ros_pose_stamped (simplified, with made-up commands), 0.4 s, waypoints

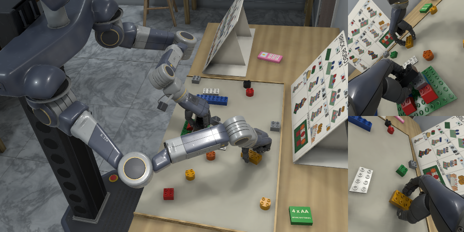R 632 -39 31, 0 1 -100, 47 88 1, 43, tips 15 17 125, 23 76 125, 7 76 126, -10 40 66, -22 39 60. L 437 36 54, 2 4 -100, -100 5 -2, 0, tips 19 -39 121, 22 -57 123, 6 -50 121, -11 -44 55, -22 -42 51. Base. Camera 667 -897 976, -24 71 -67, 97 24 -9
right_pose: {position: {x: 0.6317, y: -0.0385, z: 0.0307}, orientation: {x: 0.241, y: 0.971, z: 0.003, w: 0.001}}
right_gripper: {position: 0.0435}
right_thumb: {thumb_x: 0.0147, thumb_y: 0.0173, thumb_z: 0.1246}
right_index: {index_x: 0.0233, index_y: 0.0758, index_z: 0.1253}
right_middle: {middle_x: 0.0067, middle_y: 0.0758, middle_z: 0.1256}
right_ring: {ring_x: -0.0100, ring_y: 0.0402, ring_z: 0.0659}
right_little: {little_x: -0.0216, little_y: 0.0387, little_z: 0.0596}
left_pose: {position: {x: 0.4375, y: 0.0359, z: 0.0540}, orientation: {x: -0.690, y: 0.723, z: 0.007, w: 0.023}}
left_gripper: {position: 0.0000}
left_thumb: {thumb_x: 0.0186, thumb_y: -0.0389, thumb_z: 0.1206}
left_index: {index_x: 0.0223, index_y: -0.0567, index_z: 0.1233}
left_middle: {middle_x: 0.0061, middle_y: -0.0505, middle_z: 0.1208}
left_ring: {ring_x: -0.0105, ring_y: -0.0437, ring_z: 0.0551}
left_little: {little_x: -0.0223, little_y: -0.0423, little_z: 0.0507}
base: {forward: 0.0000, left: 0.0000, turn_left: 0.000}

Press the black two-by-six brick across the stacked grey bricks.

right_pose: {position: {x: 0.6320, y: -0.0380, z: 0.0308}, orientation: {x: 0.241, y: 0.971, z: 0.002, w: 0.001}}
right_gripper: {position: 0.0437}
right_thumb: {thumb_x: 0.0146, thumb_y: 0.0172, thumb_z: 0.1247}
right_middle: {middle_x: 0.0066, middle_y: 0.0757, middle_z: 0.1256}
right_little: {little_x: -0.0210, little_y: 0.0387, little_z: 0.0597}
left_pose: {position: {x: 0.4324, y: 0.0379, z: 0.0558}, orientation: {x: -0.695, y: 0.719, z: 0.000, w: 0.000}}
left_thumb: {thumb_x: 0.0182, thumb_y: -0.0593, thumb_z: 0.1116}
left_index: {index_x: 0.0211, index_y: -0.0462, index_z: 0.1195}
left_middle: {middle_x: 0.0057, middle_y: -0.0474, middle_z: 0.1190}
left_ring: {ring_x: -0.0106, ring_y: -0.0428, ring_z: 0.0553}
left_little: {little_x: -0.0219, little_y: -0.0423, little_z: 0.0509}
